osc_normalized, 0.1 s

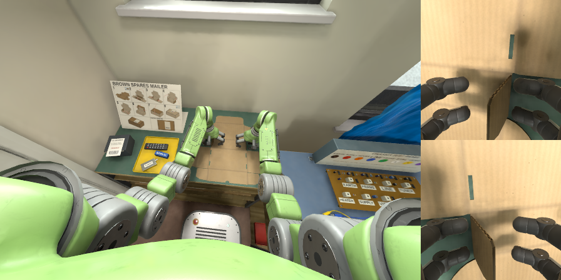R 555 -152 28, 1 22 -97, 0 97 22, 45, tips 18 -30 131, 18 30 131, -18 30 131, -18 -32 131. L 556 27 30, 0 -23 -97, 0 97 -23, 45, tips 18 30 130, 18 -31 131, -18 -31 131, -18 32 132. Base. Head 6 57. Camera 106 6 767, 54 5 -84, 10 -99 0

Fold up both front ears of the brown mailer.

[-0.133, -0.027, 0.004, 0.009, -0.008, 0.001, 0.29, 0.000, 0.000, 0.000, 0.000, 0.000, 0.000, 0.000, 0.000, 0.000, 0.000, -0.002, -0.006, -0.135, 0.030, 0.004, 0.000, 0.000, 0.000, 0.28, 0.000, 0.000, 0.000, 0.000, 0.000, 0.000, 0.000, 0.000, 0.000, 0.000, 0.000, 0.000, 0.000, 0.000, 0.000, 0.000, 0.000]
